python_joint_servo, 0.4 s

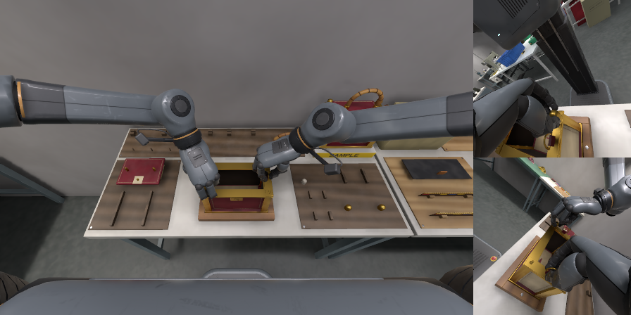R joints 96 78 -122 121 -43 27 107, 394 -88 926, 1 1 -100, 0 100 1, 0, tips 16 38 123, 24 55 125, 6 53 124, -14 42 57. L joints 85 66 -102 110 -49 66 73, 351 91 931, 0 -1 -100, 84 55 0, 11, tips 17 -34 122, 25 -62 124, 6 -59 124, -13 -40 59. Torso joints 661. Base. Head 0 55. Camera 122 1 1405, 57 0 -82, 0 -100 0
right.servo_j([1.676, 1.357, -2.123, 2.105, -0.753, 0.465, 1.872])
right.gripper.move(0.000)
right.move_thumb(0.016, 0.038, 0.123)
right.move_index(0.024, 0.055, 0.125)
right.move_middle(0.006, 0.053, 0.124)
right.move_ring(-0.014, 0.042, 0.057)
left.servo_j([1.476, 1.158, -1.786, 1.924, -0.853, 1.144, 1.274])
left.gripper.move(0.011)
left.move_thumb(0.017, -0.034, 0.122)
left.move_index(0.025, -0.062, 0.124)
left.move_middle(0.006, -0.059, 0.124)
left.move_ring(-0.013, -0.040, 0.059)
torso.move(0.661)
base.move(0.000, 0.000, 0.000)
head.move(-0.001, 0.960)

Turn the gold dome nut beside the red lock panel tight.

right.servo_j([1.671, 1.353, -2.127, 2.102, -0.757, 0.463, 1.869])
right.move_thumb(0.023, 0.076, 0.100)
right.move_index(0.022, 0.031, 0.113)
right.move_middle(0.006, 0.034, 0.113)
right.move_ring(-0.013, 0.042, 0.057)
left.servo_j([1.580, 0.866, -1.783, 1.790, -1.021, 1.541, 0.745])
left.gripper.move(0.000)
left.move_thumb(0.018, -0.047, 0.118)
left.move_index(0.024, -0.053, 0.121)
left.move_middle(0.006, -0.052, 0.121)
left.move_ring(-0.013, -0.041, 0.057)
head.move(0.001, 0.960)
